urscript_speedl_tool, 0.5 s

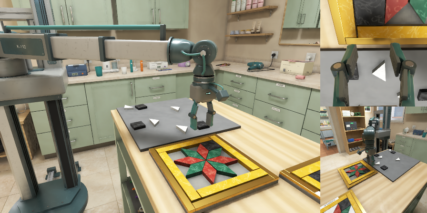R 131 267 576, 0 100 0, -92 0 -40, 50. Base. Camera 346, -1 33 94, 100 3 0

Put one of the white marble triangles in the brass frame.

speedl(in_tool([-0.145, 0.011, 0.025, 0.00, 0.01, -0.09]), a=5)
rq_move(123)
set_base([0.000, 0.000, 0.000])
